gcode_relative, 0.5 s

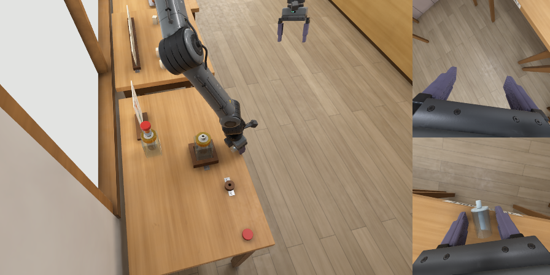R 402 -373 18, 14 22 -97, 84 -54 0, 55. L 468 69 297, 24 -39 -89, -96 6 -28, 94. Base. Camera 485 -956 944, -21 51 -83, 92 39 1

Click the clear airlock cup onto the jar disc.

T1 G91 G1 X-0.3 Y0.0 Z-0.2 A0.1 B0.1 C0.0 S0.0
